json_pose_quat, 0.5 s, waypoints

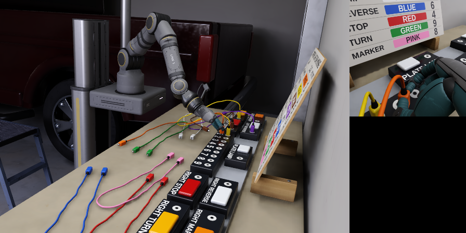R 578 -265 69, 61 37 -70, 52 -86 0, 4, tips 15 27 91, 15 50 92, 6 38 53. Base. Camera 775 -1322 432, -32 90 -29, 93 36 6
{"arm": {"position": [0.578, -0.265, 0.069], "rotation": [0.102, -0.888, -0.248, -0.374], "gripper": 0.004, "thumb": [0.015, 0.027, 0.091], "index": [0.015, 0.050, 0.092], "middle": [0.006, 0.038, 0.053]}, "base": [0.000, 0.000, 0.000]}

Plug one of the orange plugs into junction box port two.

{"arm": {"position": [0.595, -0.264, 0.062], "rotation": [0.085, -0.887, -0.256, -0.375], "gripper": 0.000, "thumb": [0.017, 0.047, 0.079], "index": [0.019, 0.032, 0.080]}}
